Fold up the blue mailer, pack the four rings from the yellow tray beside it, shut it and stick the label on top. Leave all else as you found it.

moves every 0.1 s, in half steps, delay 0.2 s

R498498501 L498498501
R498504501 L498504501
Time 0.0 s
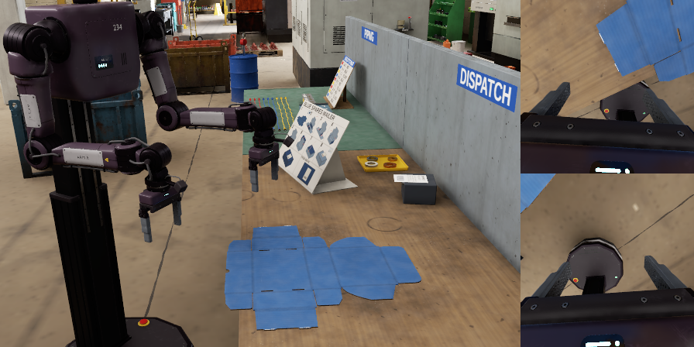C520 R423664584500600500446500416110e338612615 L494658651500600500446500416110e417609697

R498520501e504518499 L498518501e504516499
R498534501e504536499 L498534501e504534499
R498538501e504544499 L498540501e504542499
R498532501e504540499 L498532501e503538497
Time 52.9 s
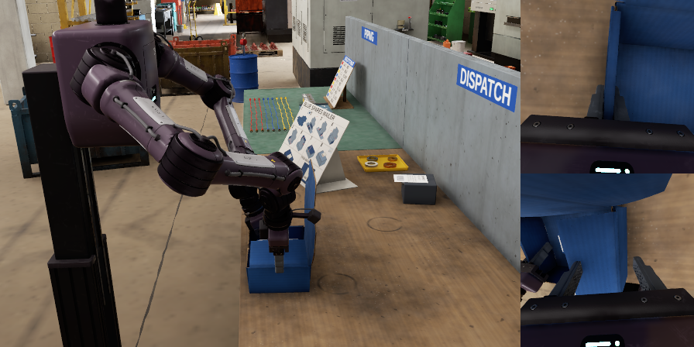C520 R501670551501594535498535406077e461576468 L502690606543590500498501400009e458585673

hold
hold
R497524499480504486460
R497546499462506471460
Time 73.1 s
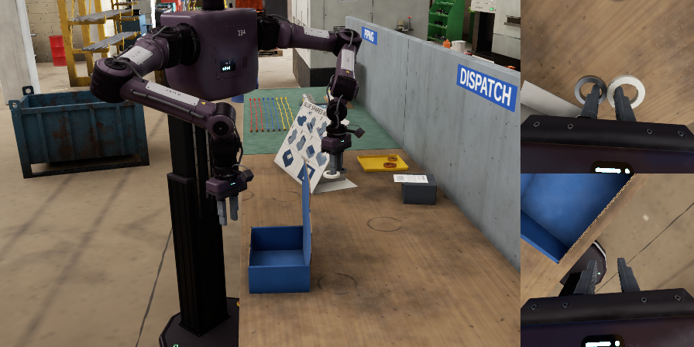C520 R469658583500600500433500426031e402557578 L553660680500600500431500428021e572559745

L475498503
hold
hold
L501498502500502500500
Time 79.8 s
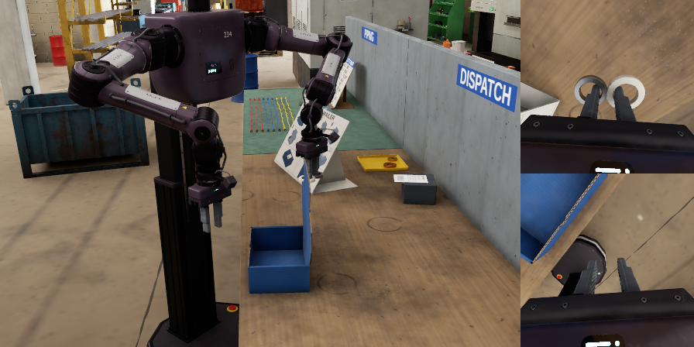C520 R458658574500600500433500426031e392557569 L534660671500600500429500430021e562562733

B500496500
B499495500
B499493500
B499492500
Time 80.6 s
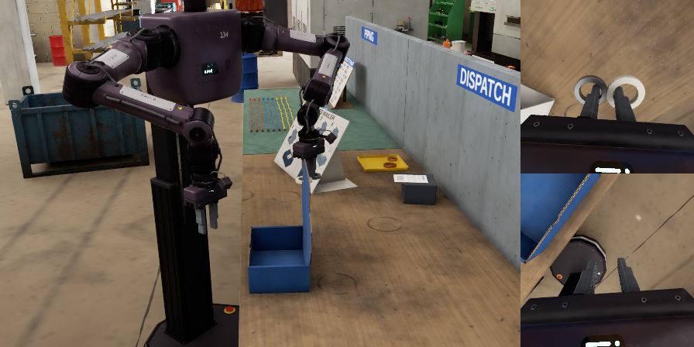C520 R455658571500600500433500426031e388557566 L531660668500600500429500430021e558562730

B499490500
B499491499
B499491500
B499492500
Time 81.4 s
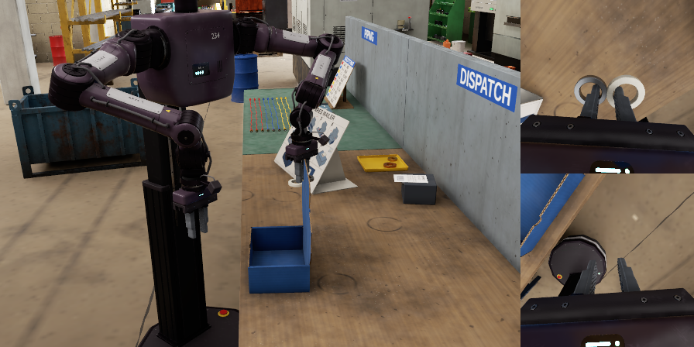C520 R449658565500600500433500426031e382557560 L525660663500600500429500430021e552562725

B500499500
B500499500
B500498500
B499497500
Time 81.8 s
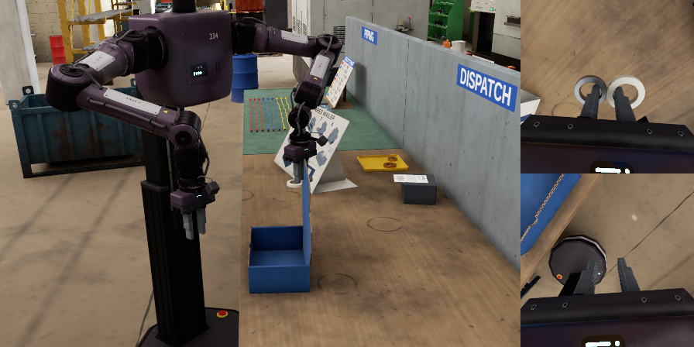C520 R448658564500600500433500426031e381557560 L524660662500600500429500430021e551562724

B499495500
B499494500
B500492500
B499491500
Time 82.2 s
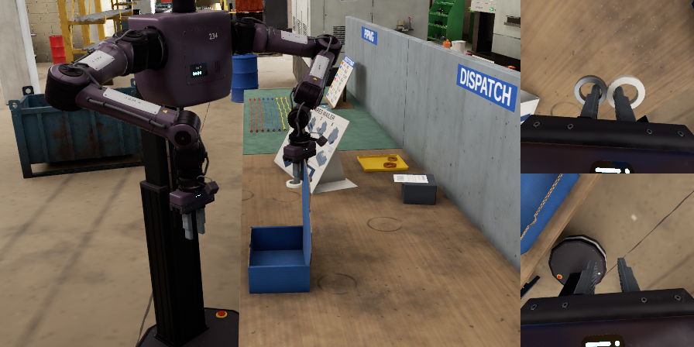C520 R447658564500600500433500426031e380557559 L523660661500600500429500430021e550562723

B499491501
B499491501
B499490500
B499490500
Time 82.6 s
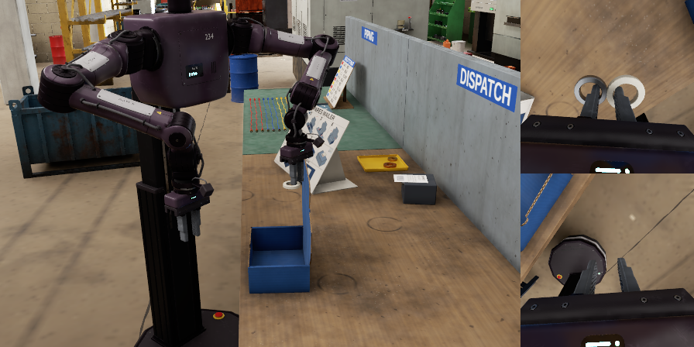C520 R444658561500600500433500425031e377557555 L520660658500600500429500430021e547562720

B499490500
B499491500
B499492500
B499493500
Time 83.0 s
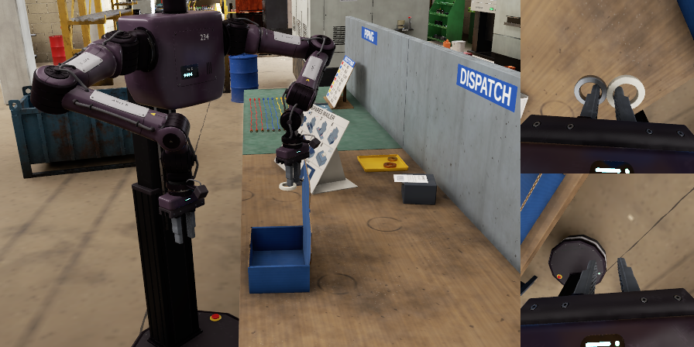C520 R441658558500600500433500425031e375557553 L517660656500600500429500430021e544562718

B500493500
B500495500
B500497500
B499498500
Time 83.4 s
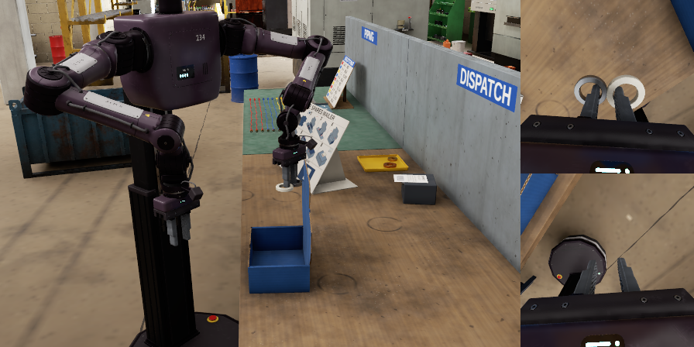C520 R439658556500600500433500425031e372557550 L514660653500600500429500430021e541562715

hold
B500499500
B500497500
B500495500
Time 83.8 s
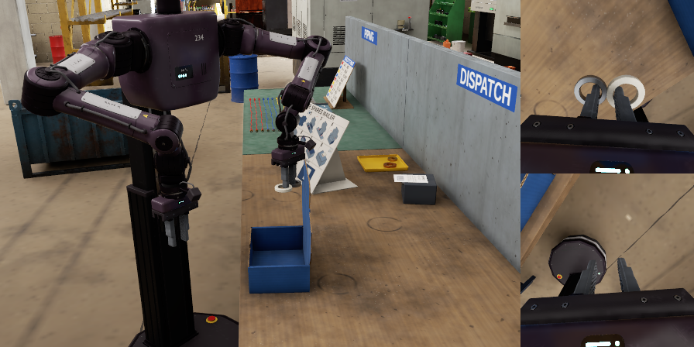C520 R438658555500600500433500425031e371557550 L514660653500600500429500430021e541562715

B500494500
B499493500
B499492500
B499491500
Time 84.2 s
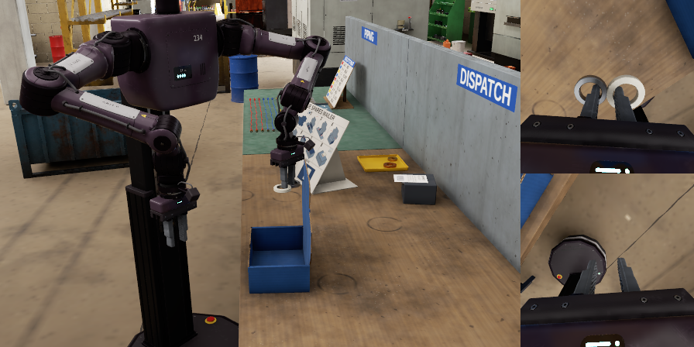C520 R437658554500600500433500425031e370557549 L513660652500600500429500430021e540562714

B499491500
B499490500
B499490500
B499490500
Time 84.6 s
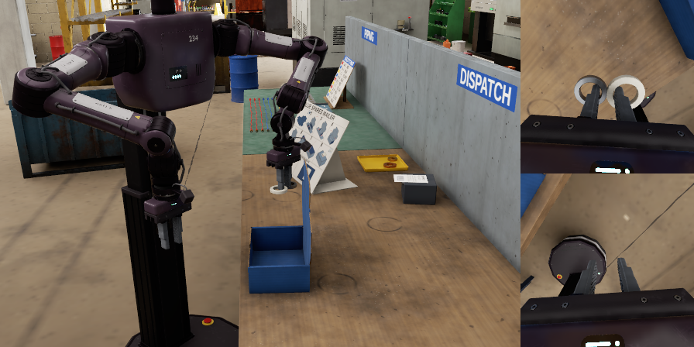C520 R434658551500600500433500425031e367557546 L510660649500600500429500430021e537562711

B499491500
B499492500
B499493500
B499493500
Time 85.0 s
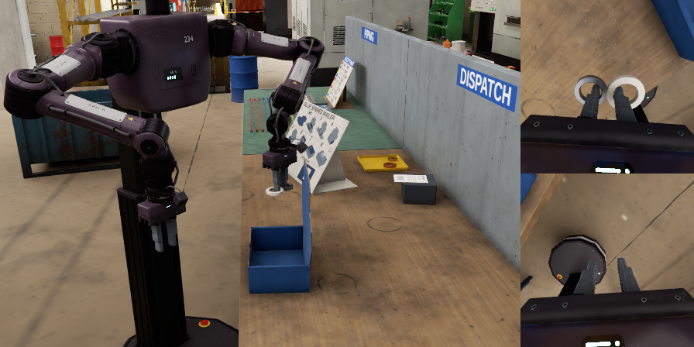C520 R430658548500600500433500425031e363557543 L506660646500600500429500430021e533562708

B500495500
B500497500
hold
B500499500
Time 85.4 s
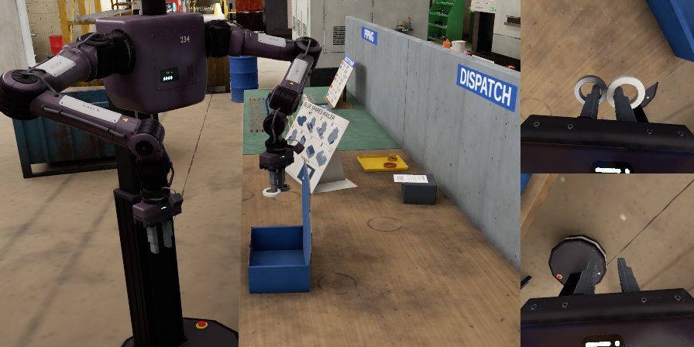C520 R428658546500600500433500425031e362557541 L504660644500600500429500430021e531562706

B500498500
B500497500
B499496500
B499494500
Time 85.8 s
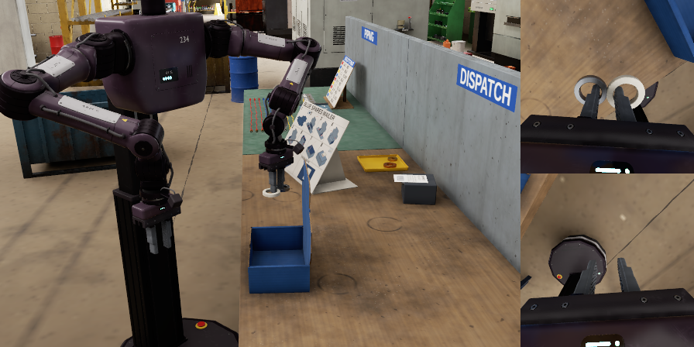C520 R428658546500600500433500425031e361557541 L504660644500600500429500430021e531562705

B499493500
B499492500
B499491500
B499490501
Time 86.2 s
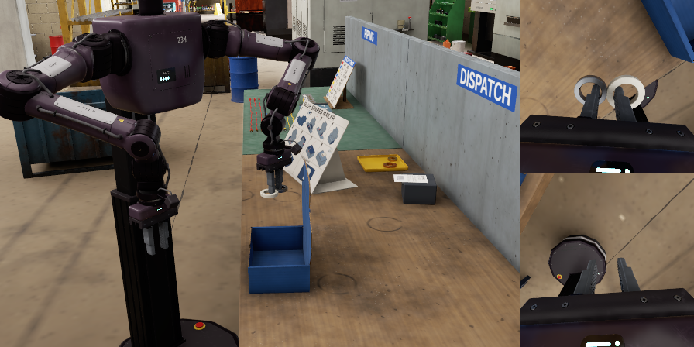C520 R426658545500600500433500425031e359557539 L502660642500600500429500430021e529562704

B499490500
B499490500
B499490500
B499491500
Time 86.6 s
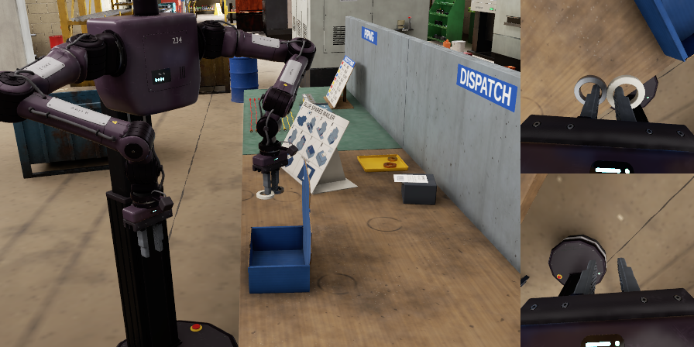C520 R423658542500600500433500425031e356557536 L499660639500600500429500430021e526562701

B499492500
B500492500
B500493500
B499495500
